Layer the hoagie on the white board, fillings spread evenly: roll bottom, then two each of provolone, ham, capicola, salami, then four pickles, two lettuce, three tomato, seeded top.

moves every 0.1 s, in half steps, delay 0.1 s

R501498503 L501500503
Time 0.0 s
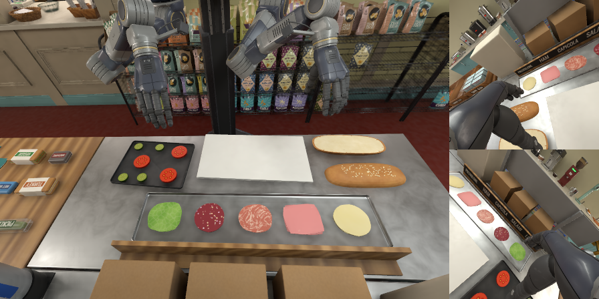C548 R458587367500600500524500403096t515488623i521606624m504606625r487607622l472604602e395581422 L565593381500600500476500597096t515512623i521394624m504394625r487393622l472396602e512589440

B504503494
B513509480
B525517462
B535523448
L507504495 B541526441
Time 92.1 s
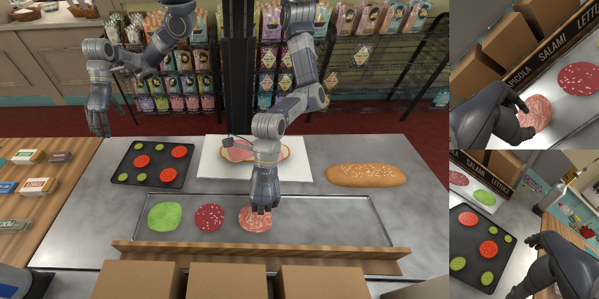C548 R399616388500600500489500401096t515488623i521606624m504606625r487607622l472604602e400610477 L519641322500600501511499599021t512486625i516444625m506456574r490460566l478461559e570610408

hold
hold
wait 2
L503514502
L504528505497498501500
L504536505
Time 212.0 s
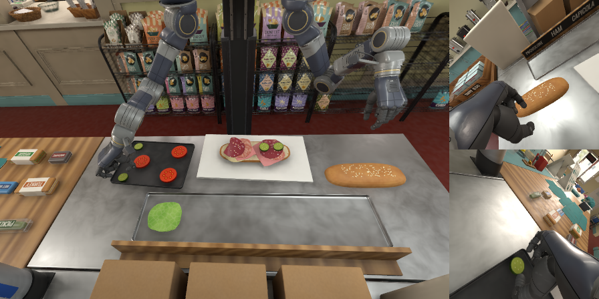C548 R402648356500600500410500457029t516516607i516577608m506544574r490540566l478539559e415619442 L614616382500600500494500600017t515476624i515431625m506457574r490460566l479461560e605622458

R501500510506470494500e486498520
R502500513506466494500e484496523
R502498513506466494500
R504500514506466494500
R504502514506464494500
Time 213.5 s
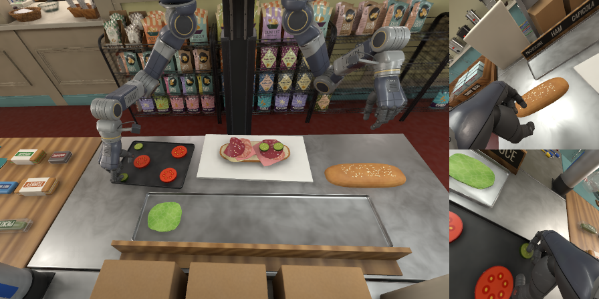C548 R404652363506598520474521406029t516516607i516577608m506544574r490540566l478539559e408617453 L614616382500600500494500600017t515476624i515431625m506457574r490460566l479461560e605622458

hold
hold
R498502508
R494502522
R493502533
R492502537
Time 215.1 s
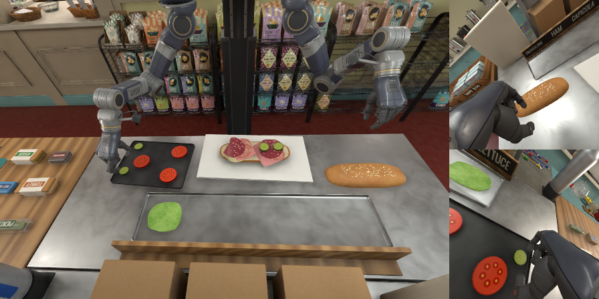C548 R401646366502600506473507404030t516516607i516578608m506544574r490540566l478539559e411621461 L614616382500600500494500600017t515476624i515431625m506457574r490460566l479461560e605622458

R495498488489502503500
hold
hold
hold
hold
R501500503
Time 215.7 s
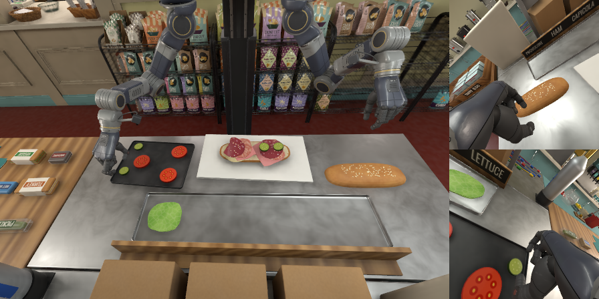C548 R400646363500600500473500404030t516516607i516578608m506544574r490540566l478539559e411621461 L614616382500600500494500600017t515476624i515431625m506457574r490460566l479461560e605622458

hold
R502500501
R502500501
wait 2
R498514503
R497530505
R498538503503498499500
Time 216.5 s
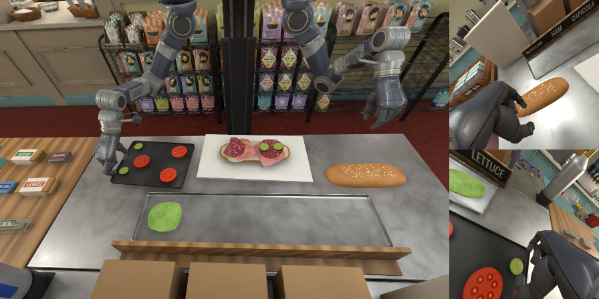C548 R400647363500600500473500404030t516516607i516578608m506544574r490540566l478539559e412622462 L614616382500600500494500600017t515476624i515431625m506457574r490460566l479461560e605622458

R499538502
R499528502
R501518503
R501510503i500500499
hold
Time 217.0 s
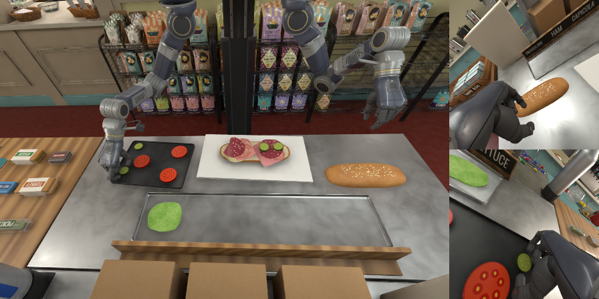C548 R400655363500600500473500404029t516516607i516577607m506544574r490540566l478539559e415624463 L614616382500600500494500600017t515476624i515431625m506457574r490460566l479461560e605622458

Ri500500501
hold
Rt501505500i500496501
Rt501506500i500495501
hold
Ri500495501
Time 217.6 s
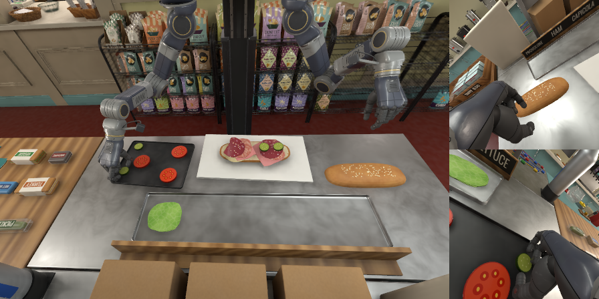C548 R400655363500600500473500404023t516521607i516574607m506544574r490540566l478539559e415624463 L614616382499600500494500600017t515476624i515431625m506457574r490460566l479461560e605622458

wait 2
Rt500499499i500499500m500500499r500500499
Ri500499500m500500497r500500497l501500498
hold
R500500504t500501500i500498500m500500497r500500497l501500497
R501492505i500498501m500500497r500501498
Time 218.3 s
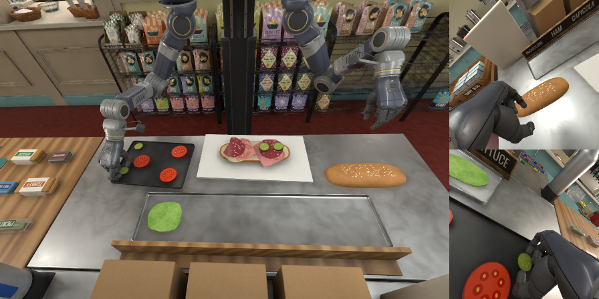C548 R400656363500600500473500404021t517522606i517571606m506544572r490540564l479539558e415624463 L614616382499600500494500600017t515476624i515431625m506457574r490460566l479461560e605622458

R501478503r500501498l500501498
R500464500t500502500i500498500m500500498
R500450500r500501499
R499444502e472478488
R501462503
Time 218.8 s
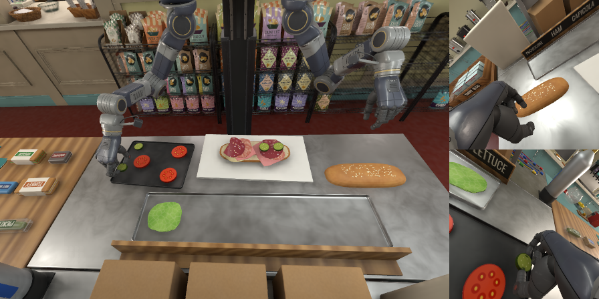C548 R400649363500600501473501404018t517523606i517569607m506544568r490541561l479540555e413622462 L614616382500600500494500600017t515476624i515431625m506457574r490460566l479461560e605622458

Rm500500501r500500501l500499501
Ri500499500m500500502
Rr500499502l500499502
R502494501m500500502
R503472502m500500502r500500502
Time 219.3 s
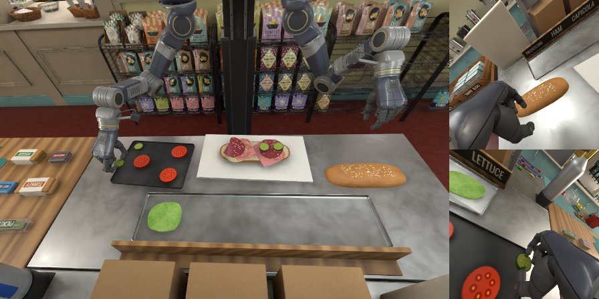C548 R400644363500600501473501404018t517524606i517569607m506544570r490541563l478539557e410620461 L614616382500600500494500600017t515476624i515431625m506457574r490460566l479461560e606622458

R510450503l501500501
R535440507
R565444512m500500501
R588466516t500499500l500500501e506502485
R601488517r500500501e516510488
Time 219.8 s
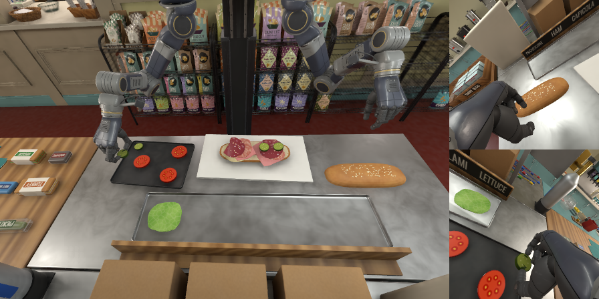C548 R413631365500600501473501404018t517524606i517569607m506544572r490541564l479539558e408618457 L614616382500600500494500600017t515476624i515431625m506457574r490460566l479461560e605622458

R607498515m500500501e523516483
R608500516e525516480
R607500518e524512475
R606500517e523510467
R606500517e525508461
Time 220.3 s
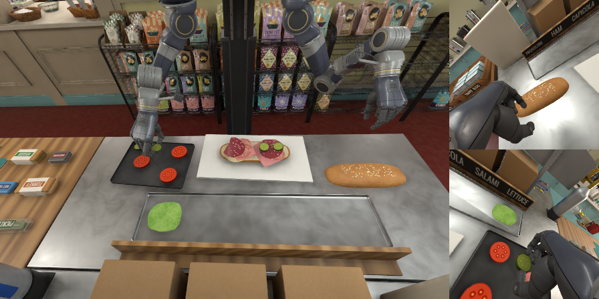C548 R440631369500600501473501404019t517523606i517569607m506544573r490541565l479539559e414621453 L614616382500600500494500600017t515476624i515431625m506457574r490460566l479461560e605622458

R607500518500500500500e526504455
R607500518e528500447
R606500517e534498441
R606498517e540496438
R606498517e547492435
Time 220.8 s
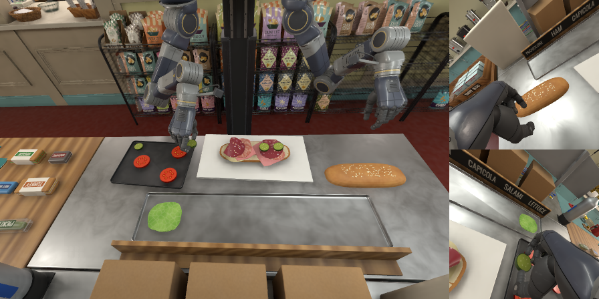C548 R469631374500600501473501404019t517523606i517569607m506544573r490541565l479539559e422622440 L614616382500600500494500600017t515476624i515431625m506457574r490460566l479461560e605622458

R606500517e553490436
R606500517e561488438
R606498517e569486441
R605502519498498499500e573486450
R598514518e569490464
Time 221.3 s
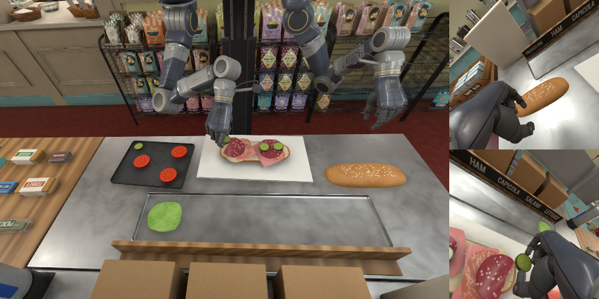C548 R498631378500600501473501404019t517523606i517569607m506544573r490541565l479539559e438619422 L614616382500600500494500600017t515476624i515431625m506457574r490460566l479461560e605622458

R586528515e560494479
R558542511
R528550507
R509540505
R501524503
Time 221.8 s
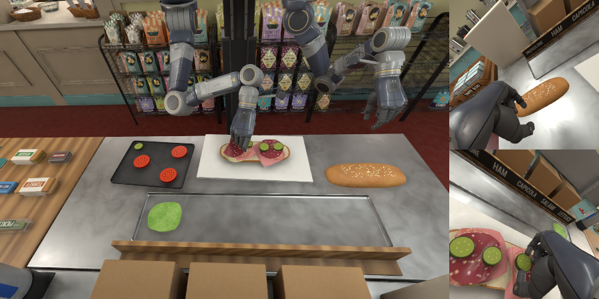C548 R515642381500600500474500404019t517523606i517569607m506544573r490541565l479539559e451620419 L614616382499600500494500600017t515476624i515431625m506457574r490460566l479461560e605622458

R499510502
hold
hold
hold
hold
hold
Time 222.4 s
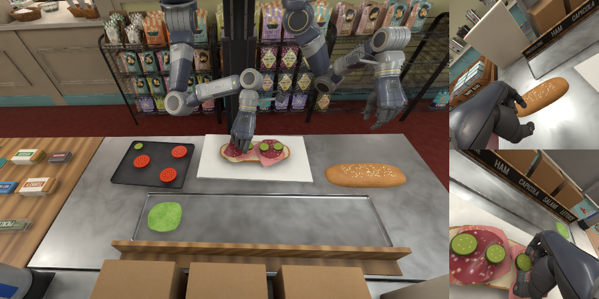C548 R516643381500600500474500404019t517523606i517569607m506544573r490541565l479539559e451620420 L614616382499600500494500600017t515476624i515431625m506457574r490460566l479461560e605622458

hold
R496498502
hold
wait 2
Ri500501500
Rt500498500i500503500
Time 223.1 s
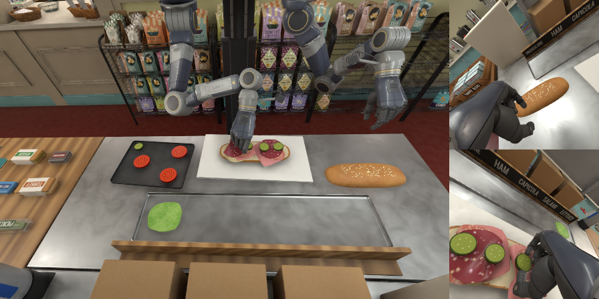C548 R515643381500600500474500403019t517523606i517569607m506544573r490541565l479539559e450620420 L614616382499600500494500600017t515476624i515431625m506457574r490460566l479461560e605622458

Rt499495500i499507500m500500501r500499501l500500501
Rt499494501i499507500
hold
Rt500498500
hold
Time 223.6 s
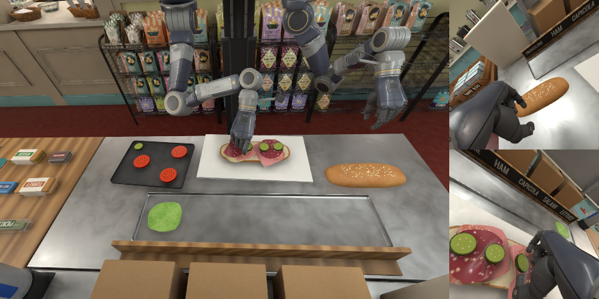C548 R515643381500600500474500403029t516517607i516577608m506544574r490540566l478539560e450620420 L614616382499600500494500600017t515476624i515431625m506457574r490460566l479461560e605622458

hold
hold
R495478501500506500500
R489458503500510500500
R479456504498512499500e498478476
R465464505498512499500e459434439
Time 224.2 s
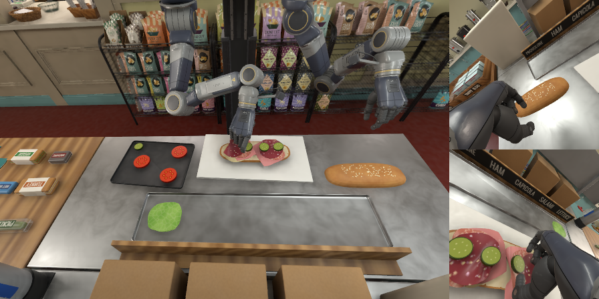C548 R514637381500600500469500405029t516517607i516577608m506544574r490540566l478539560e451618417 L614616382499600500494500600017t515476624i515431625m506457574r490460566l479461560e605622458

R450472506500512500500e431398419
R421486510502516501500e416412449
R397496514502518501500e406448494
R389498517502518501500e404474523
R389498517502518501500e404476535
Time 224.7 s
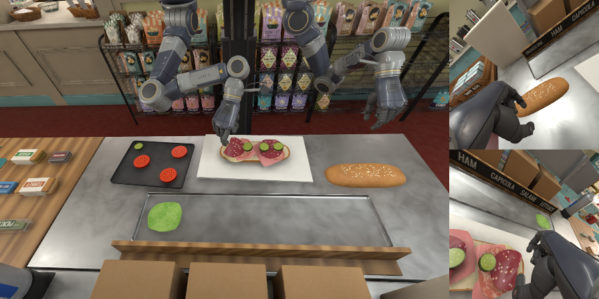C548 R497633383500600499457500410029t516517607i516577608m506544574r490540566l478539560e433601407 L614616382499600500494500600017t515476624i515431625m506457574r490460566l479461560e605622458

R390498515502518501500e399456534
R388500514500518500500e396434539
R388500514500518500500e400418546
R390498515502520501500e410422556
R390498515502520501500e420448579
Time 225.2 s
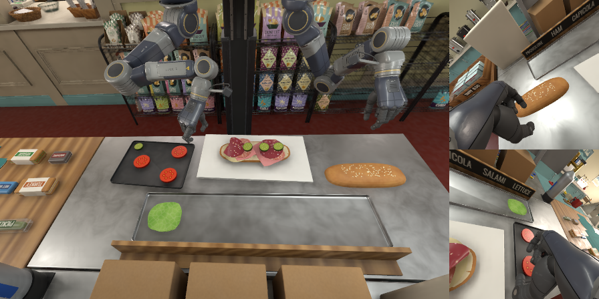C548 R464633387500600500441500419029t516517607i516577608m506544574r490540566l478539560e400583422 L614616382499600500494500600017t515476624i515431625m506457574r490460566l479461560e605622458

R390500515500518500500e426468600
R390500515500518500500e438474607
R390498515499518502500e452472606
R390498515499518502500e463472608
R390500515500520500500e474474605
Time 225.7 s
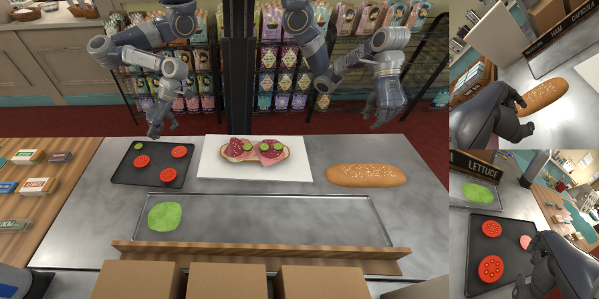C548 R437633390500600500429500430029t516517607i516577608m506544574r490540566l478539560e386576445 L614616382499600500494500600017t515476624i515431625m506457574r490460566l479461560e605622458

R392508516500520500500e485480598
R395520513500518500500e495490585
R417540512499518502500e501506554
R442558508499518502500e504522525
R469558505500516500500
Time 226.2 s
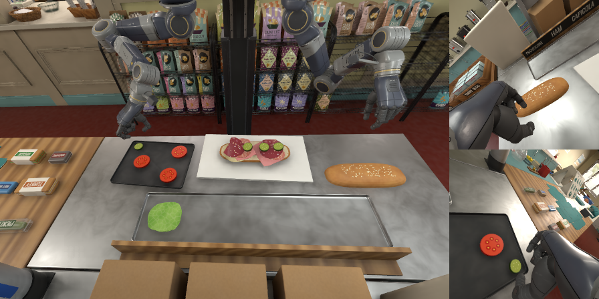C548 R409638393500600500417500444029t516517607i516577608m506544574r490540566l478539560e383572469 L614616382500600500494500600017t515476624i515431625m506457574r490460566l479461560e605622458

R489546503500512500500
R499526502499508502500
hold
R501500503
hold
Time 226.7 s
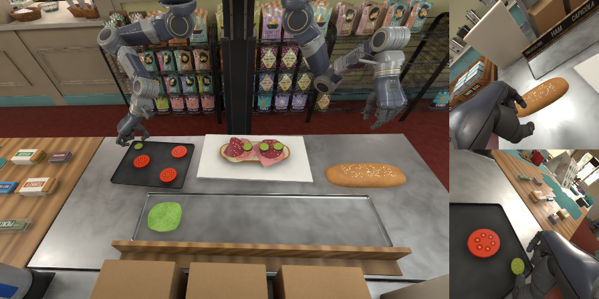C548 R405648394500600500412500452029t516517607i516577608m506544574r490540566l478539560e384579470 L614616382500600500494500600017t515476624i515431625m506457574r490460566l479461560e605622458

hold
hold
hold
R502498501
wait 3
R503500506504490498500
R505500512505480496500
R504500516506474494500
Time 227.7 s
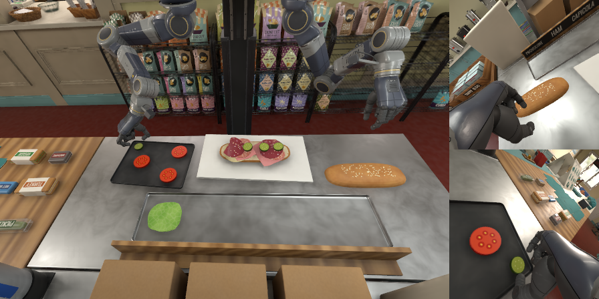C548 R405648395501600502415502447029t516517607i516577608m506544574r490540566l478539560e384578470 L614616382500600500494500600017t515476624i515431625m506457574r490460566l479461560e605622458

R508500518508468491500e497460526
R510502522509466492500
R509504524509464492500
R508510518508464491500
R505514512508466491500
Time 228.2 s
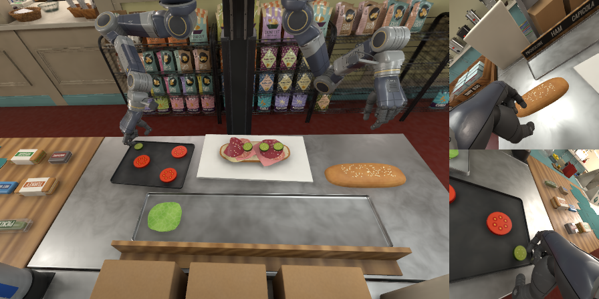C548 R408649400506599511436512424029t516517607i516577608m506544574r490540566l478539560e383569478 L614616382500600500494500600017t515476624i515431625m506457574r490460566l479461560e605622458

R503514506509466492500
R501512503507468492500e497464489
R500508500503480495500e500476488
R499504502e499492497
Re501504498
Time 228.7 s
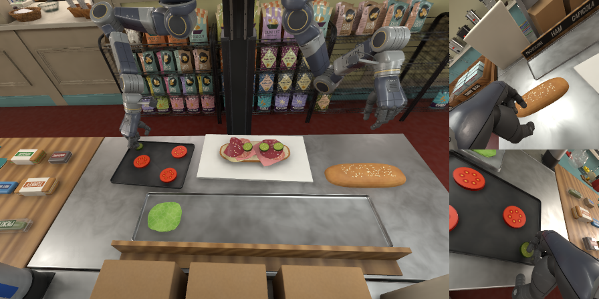C548 R408652401509598518458520412029t516517607i516577607m506544574r490540566l478539560e382560478 L614616382500600500494500600017t515476624i515431625m506457574r490460566l479461560e605622458

R502500501
R500502493503500499500
R498502483i500501501
R499500478500500500500
R499500478
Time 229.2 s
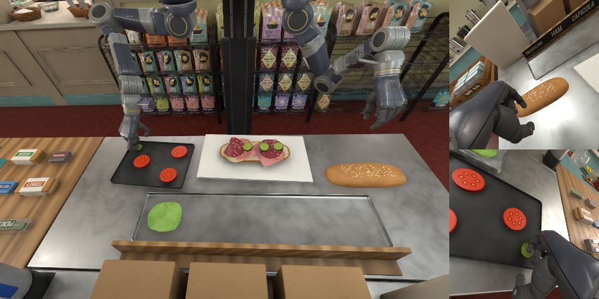C548 R408652399509598519458521412028t516517607i516576607m506544574r490540566l478539560e382561476 L614616382500600500494500600017t515476624i515431625m506457574r490460566l479461560e605622458

R499500478i500503501
R498502480
R498502487i499503501
R499500497
R500494500
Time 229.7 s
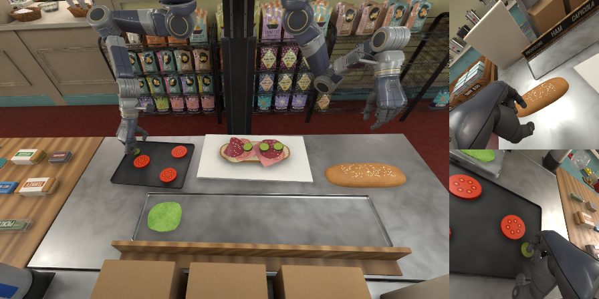C548 R408652394509598519458521412029t516517607i516577607m506544574r490540566l478539560e382562471 L614616382500600500494500600017t515476624i515431625m506457574r490460566l479461560e605622458

R498488499
R496480495493500505500
R494474490484500507500i500499500
R491474483482500508500i500498499
R490478478481500510500
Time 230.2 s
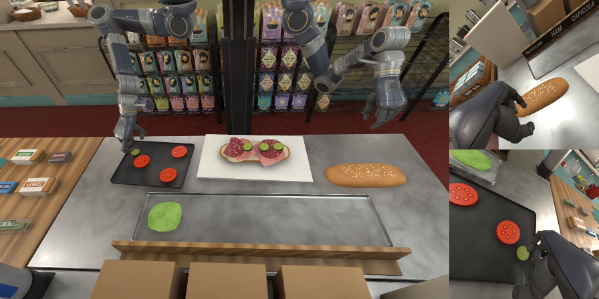C548 R406648391506599512457513411030t516517607i516579608m506544574r490540566l478539560e382561473 L614616382500600500494500600017t515476624i515431625m506457574r490460566l479461560e605622458

R491488479483500509500e501518510
R495496485487500506500e501516505
R498500492
hold
hold
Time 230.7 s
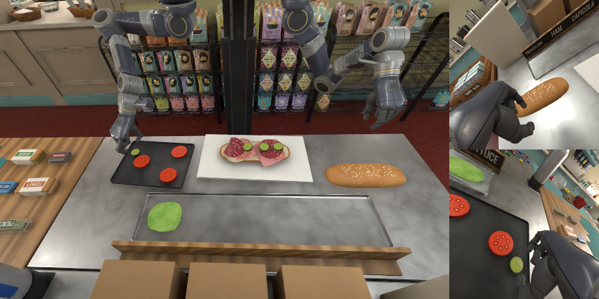C548 R404646386500600501457501410029t516517607i516577607m506544574r490540566l478539560e382565476 L614616382500600500494500600017t515476624i515431625m506457574r490460566l479461560e605622458

hold
R497516501
R496532500
R497538501501502498500
R499538502
R500530500
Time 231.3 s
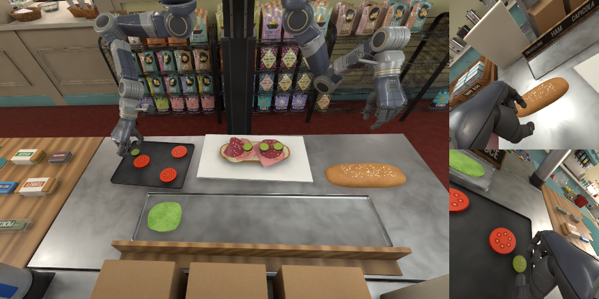C548 R404652386501600501456501410029t516517607i516577607m506544574r490540566l478539560e383570475 L614616382500600500494500600017t515476624i515431625m506457574r490460566l479461560e605622458

R500518500
R501508503
R501508503i500501501
hold
hold
Rt501504500i500497501
